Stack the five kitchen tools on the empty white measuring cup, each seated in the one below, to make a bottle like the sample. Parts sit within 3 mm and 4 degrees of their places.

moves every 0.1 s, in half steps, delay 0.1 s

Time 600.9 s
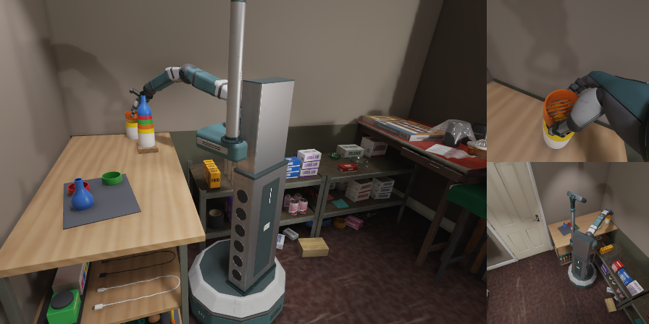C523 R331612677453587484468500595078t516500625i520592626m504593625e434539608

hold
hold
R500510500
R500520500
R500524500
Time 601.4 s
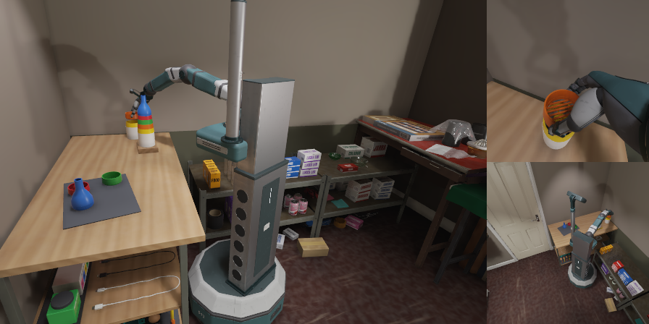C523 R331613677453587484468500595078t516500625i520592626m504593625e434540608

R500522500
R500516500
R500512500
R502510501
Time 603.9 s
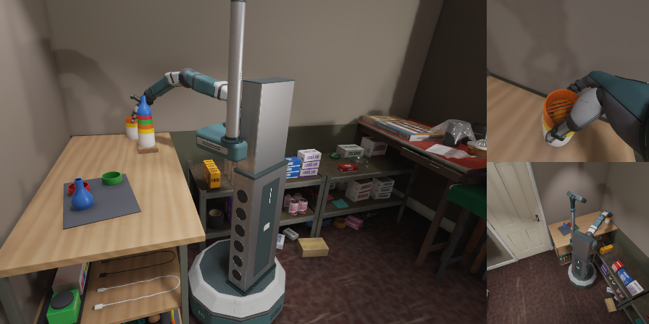C523 R331619677453587484468500595096t515490623i521601626m504603625e433543608

R497460492
R490440481500498500500
R482430463500494500500
R474430440500492500500
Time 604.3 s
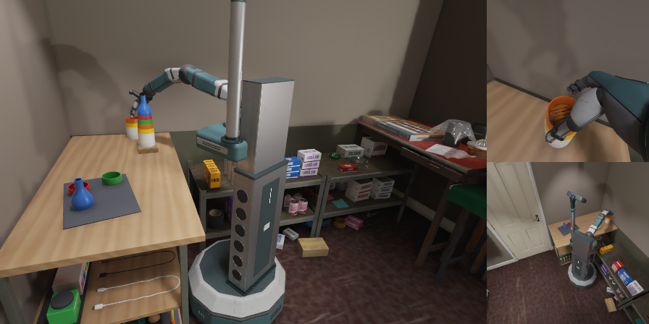C523 R330611675453587483467500594096t515490623i521601626m504603625e434538607

R469438421500488500500
R467452410500486500500
R470468402500486500500
R475478395500486500500
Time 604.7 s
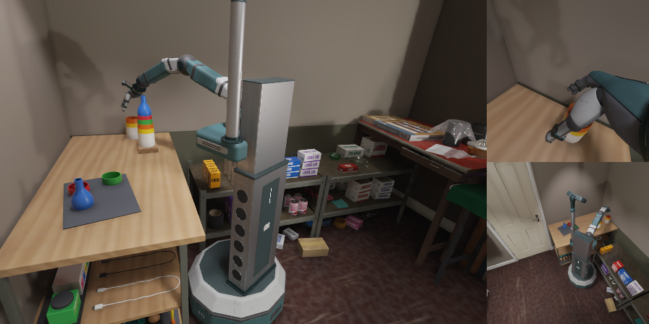C523 R324598659454587480459500591096t515490623i521601626m504603625e433526599

R480486391498486499500
R485492391498484499500
R489498391500484500500
R492504389500484500500
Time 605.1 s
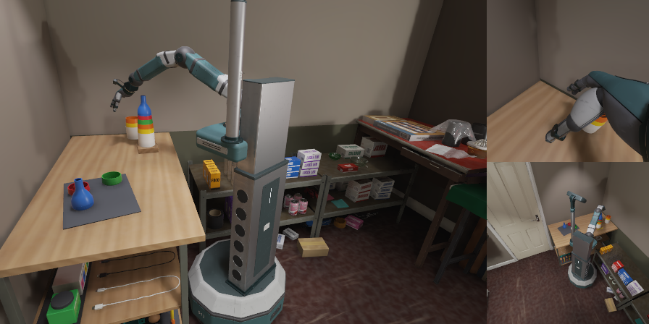C523 R320594633457586474448500586096t515490623i521601626m504603625e433515587

R496506389498484499500
R503510389498484499500
R508514392500484500500
R511514390500484500500
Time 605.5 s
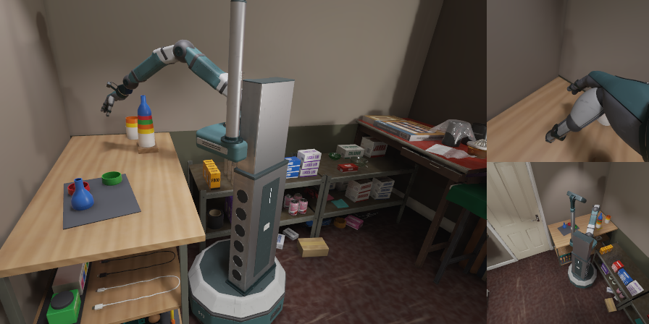C523 R320596612460587470440500580096t515490623i521601626m504603625e434511580

R515516392498484499500
R520520394498486499500
R524522395498484499500
R528526395500484500500
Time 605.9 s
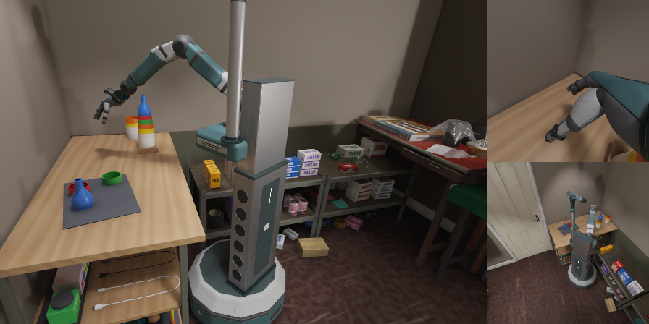C523 R323600589463586466431500572096t515490623i521601626m504603625e436506572

R532526397500484500500
R538528399499484497500
R541530402498484499500
R544532404500484500500
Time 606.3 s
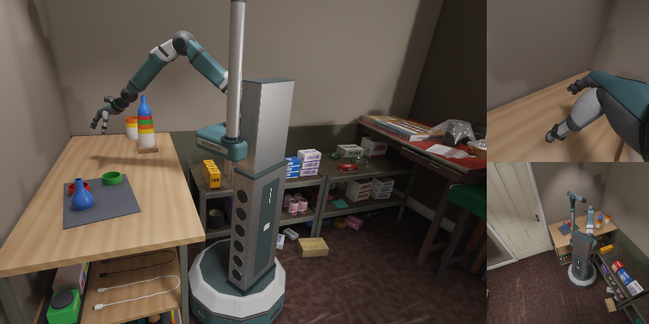C523 R331605567468587462423500564096t515490623i521601626m504603625e437503564

R548534405500484500500
R551536408498484499500
R554538412498484499500
R557540415500484500500
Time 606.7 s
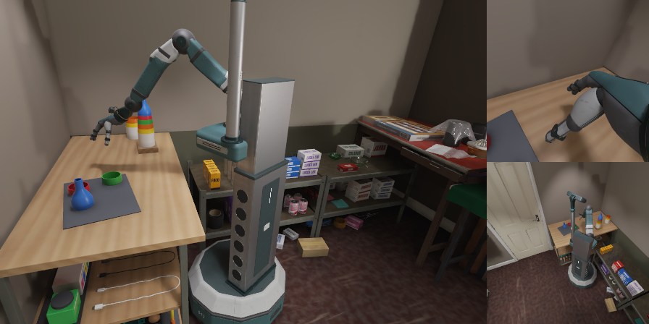C523 R343614545473587458415500553096t515490623i521601626m504603625e438501555

R560544418500484500500
R561548421498484499500
R558548430499486497500
R547546446501488498500
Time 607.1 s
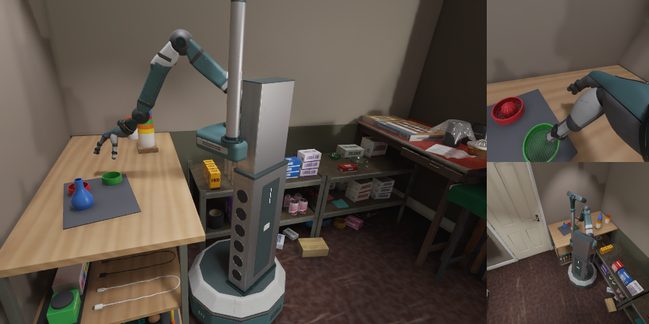C523 R357624528478587455409500542096t515490623i521601626m504603625e437504547

R534538464500492500500
R519528479
R508516490
R504506495500500500500
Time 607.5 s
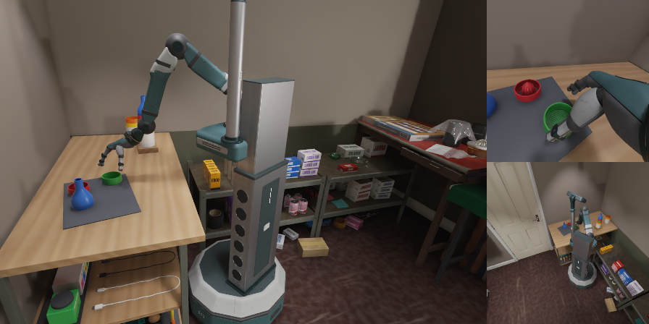C523 R363631521481587454407500538096t515490623i521601626m504603625e435506545

hold
R501498498500500500500
R500500500
R500508500t500505501
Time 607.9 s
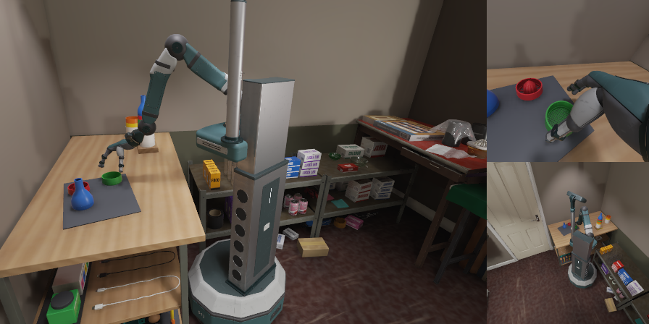C523 R363632521481586453407500537096t515490623i521601626m504603625e435507544

R498518499t500510502i500499500m500498500
R498532499t500505501i500501500m500499500
R499546502t500508501i500498500m500497500
R501544503t500497500i501502499
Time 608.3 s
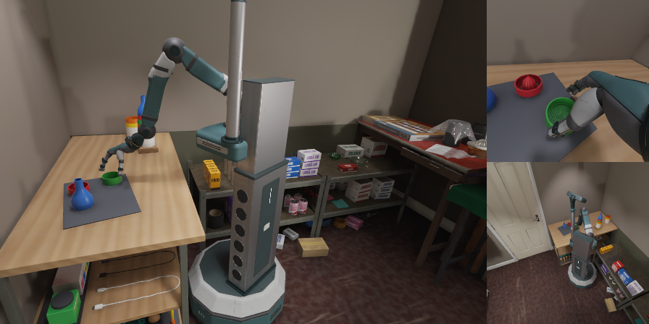C523 R363637521481587453407500537088t515497625i521599626m504602625e432510544

R500530500t500501500i500503499m500499500
R500516500t500495499i501506498m500499500
Rt500497499
Ri500503499
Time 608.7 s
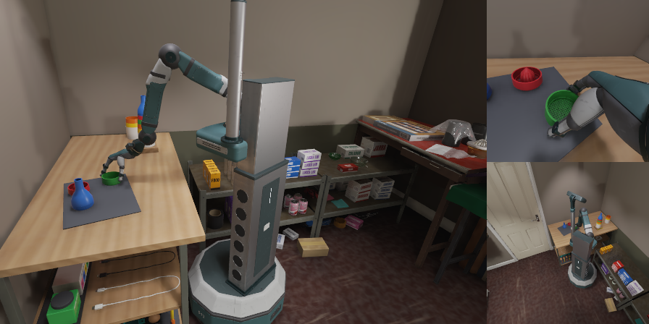C523 R363643521481587454407500537088t516496625i521598627m504600625e428516543

Ri500505498
hold
Rt500505500i500502499m500495500
Rt500506500i500501499
Ri500501499m500495500
Rt500505500m500495500
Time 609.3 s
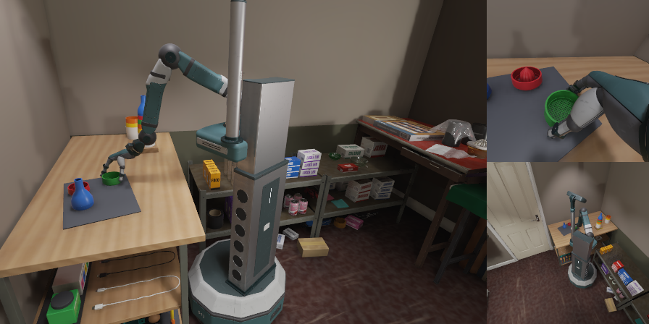C523 R363643521481587454407500537084t515498624i521596627m504596625e428516543

Rt499500500i500508498m500495500
Rm500495500
Rt500499500m500499500
Rt501508501i500499500
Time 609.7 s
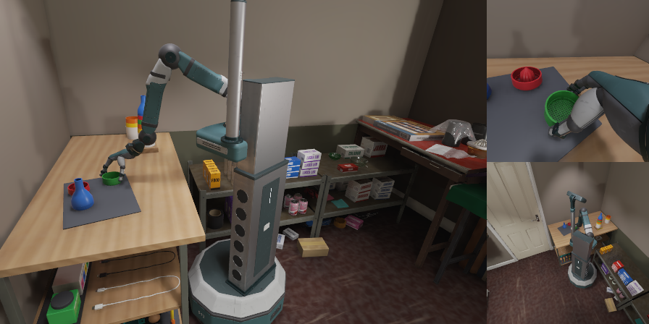C523 R363643521481587454407500537083t515498624i521602625m504591625e428516543

Rt501516501i500494502m500498500
Rt501519501i500490503m500495500
R500498500t500515500m500492500
R499488504i500494501m500488499
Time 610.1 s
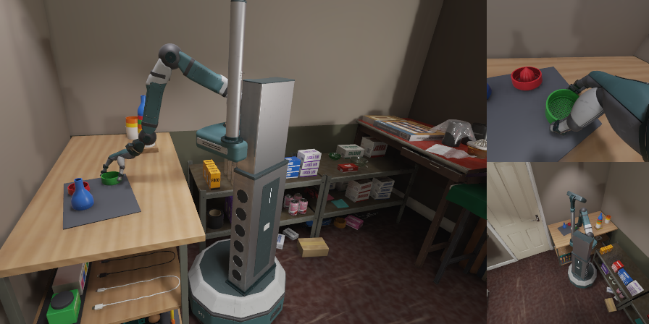C523 R363643521481587454407500537076t516505625i521597627m504594625e428516543

R493476508500502500500
R481462521500504500500i500497501m500490499
R468450537500508500500t500516500i499499500m501492499
R457444554500512500500
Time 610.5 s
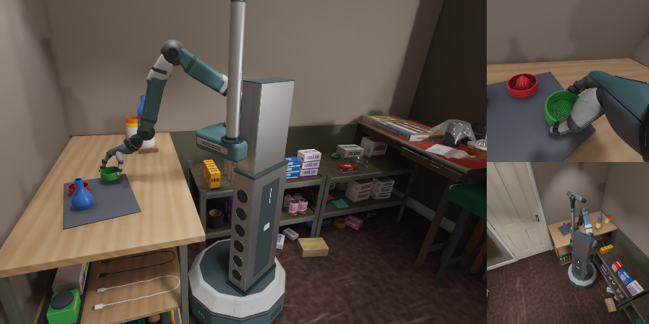C523 R359635525479587454409500541076t515502625i521594628m504591625e431510546

R449442564500514500500
R444444571500514500500
R445448575500514500500
R447452580500514500500
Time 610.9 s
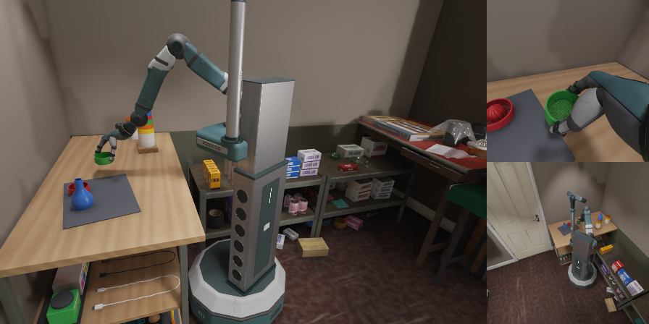C523 R347623540475587457414500550076t515503625i521595627m504592625e434505554

R450452583500516500500
R453454587500516500500
R455458588502514501500
R458462591502514501500
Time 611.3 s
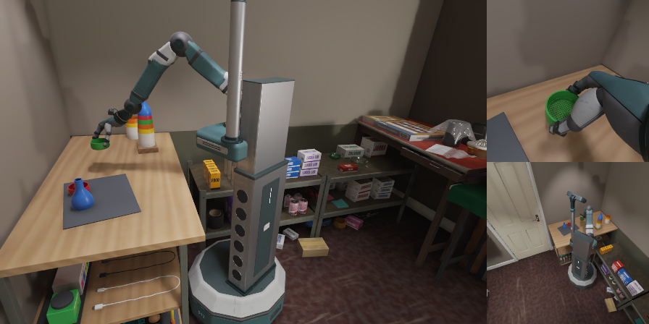C523 R337614556471587459419500559076t515503625i521595627m504592625e435504559

R460464592500516500500
R463464595500516500500
R468466599502514501500
R472468599502514501500t499516500i500499500m501492500
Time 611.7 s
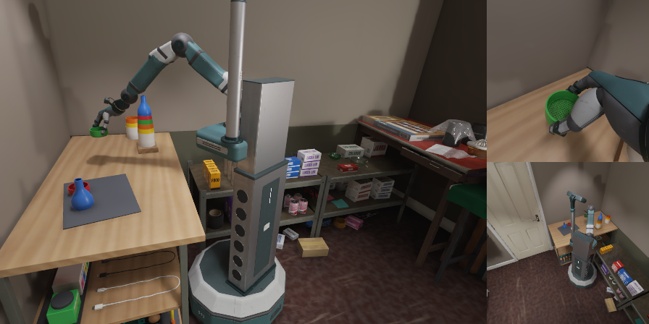C523 R327606578466587464427500568076t515503625i521595627m504592625e435505568

R474468599500516500500
R477472603500516500500
R482476605502514501500
R486476606501514503500
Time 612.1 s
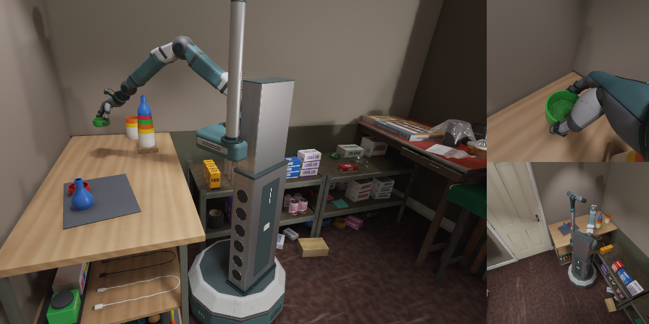C523 R321599600462587468435500576076t514503625i521595627m504592626e434509576

R489478605499516502500
R493482605500516500500
R499484607500514500500
R502486608502514501500
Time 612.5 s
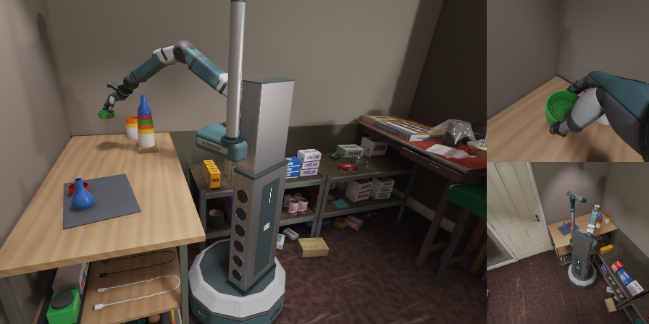C523 R319595623459587472444501583076t514503625i521595627m504592626e434514585

R507490608502514501500
R511494608500514500500
R516498607500516500500
R521504605501514503500
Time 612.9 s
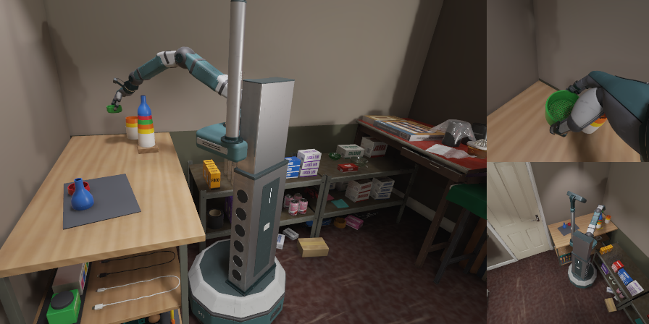C523 R321594643457587476453501588076t514503625i521595627m504592626e433519592

R524510604501514503500t501516500i499499500
R529518602500514500500
R533526597500514500500
R533534580502512501500
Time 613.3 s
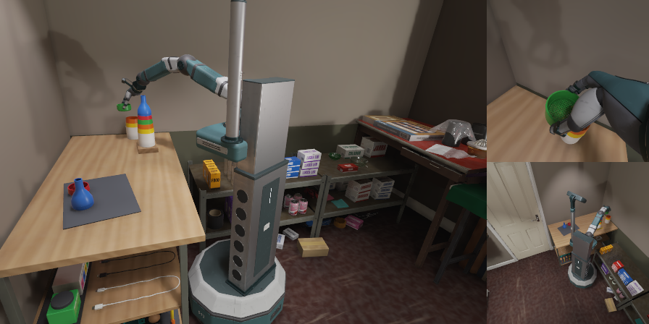C523 R327598668454587481464501593076t514503625i521595627m504592626e434530603

R529538559502508501500
R519532533500506500500
R509524514
R504512506
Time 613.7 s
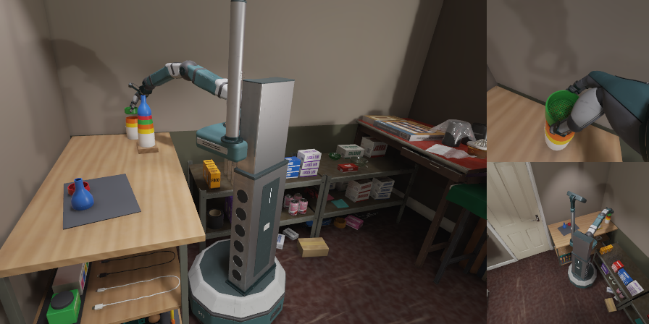C523 R331605676453587483468501595076t514503625i521595627m504592626e435535607

R503504503502500501500
hold
Rt502516500
R500500500
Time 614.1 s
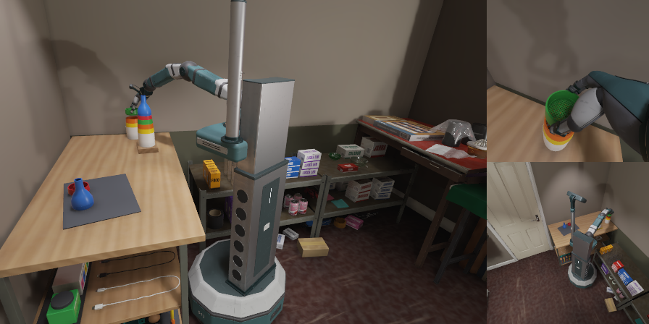C523 R331605677453587484468500595076t514503625i521595627m504592626e435535607

R498508499
R499516497
R499522497
R498522499
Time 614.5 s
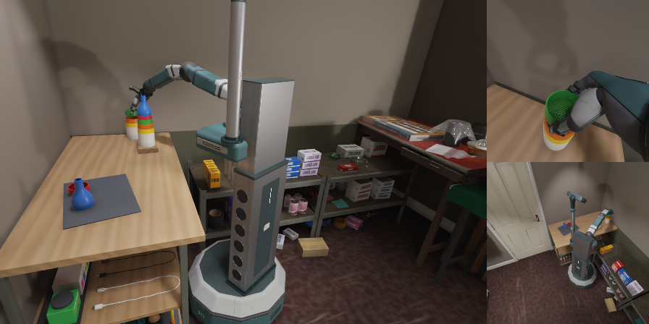C523 R331608676453587484468500595076t516503625i521595627m504592626e434536607

R500516500
R500514500
R500510500
R500508500
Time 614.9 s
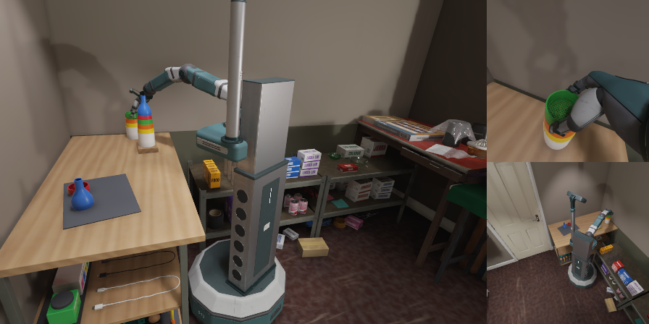C523 R330612676453587484468500595076t516503625i521595627m504592626e434539608

R502508501
R502508501
Rt499516500
hold
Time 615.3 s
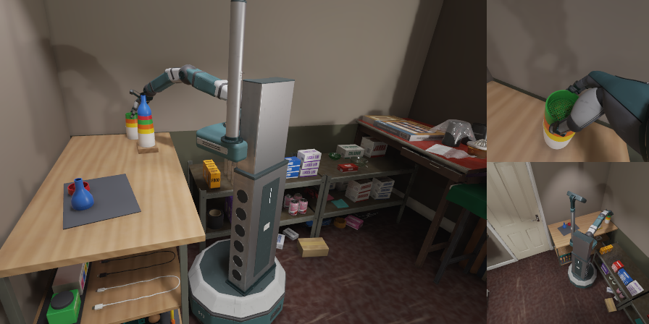C523 R331613676453587484468500595076t516503625i521595627m504592626e434539608

hold
hold
hold
R499502497
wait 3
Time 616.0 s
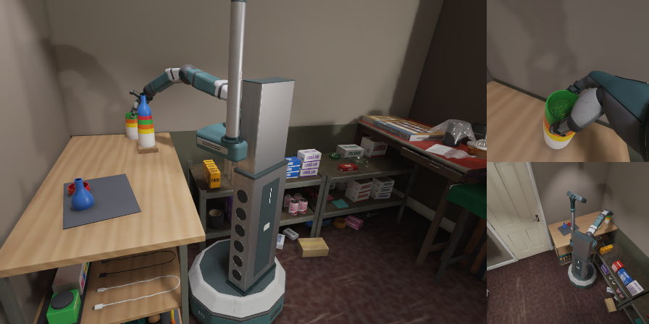C523 R331613676452587484467499595076t515503625i521595627m504592626e434539608

Rt500508500i499500500m500495500
Rt500501500i500501500m500499500
R500500500t500498500i500502500m500502500
Rt500496500m500504500
Rt500491500i500503499m500508500
Rt500491500i500507498m500508500
Rt500494500i500511497m500505500
Ri500512497
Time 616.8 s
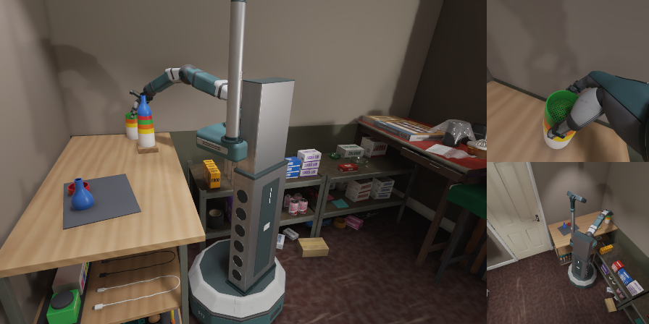C523 R331613676453587484468500595092t515493624i521598627m504601626e434539608

Ri500506498
R500498500i500499500
R498492499i500495501
R499480497
